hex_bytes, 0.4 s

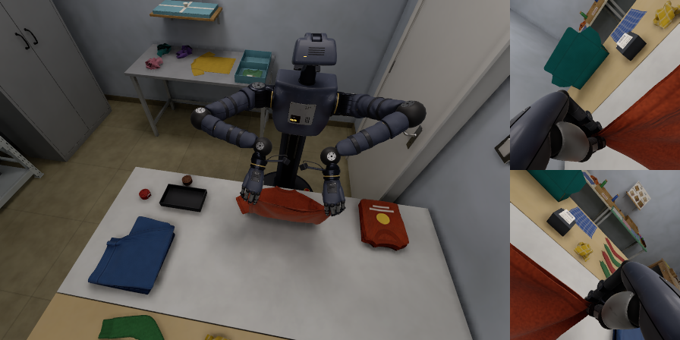R 6 819 503, -17 97 -15, -16 -18 -97, 0, tips 14 45 124, 23 53 126, 4 45 123, -13 47 121, -28 49 109. L 304 819 452, 22 95 -21, 17 18 97, 0, tips 15 -40 125, 21 -51 126, 3 -47 125, -12 -47 122, -28 -49 109. Base. Camera 1908, 1 78 63, 100 -2 0

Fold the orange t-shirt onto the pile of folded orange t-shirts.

7FD68B7C5800800800FFF8008008008008008008008008008008008008008008007F597B7CA800800800FFF800800800800800800800800800800800800800800800980800800
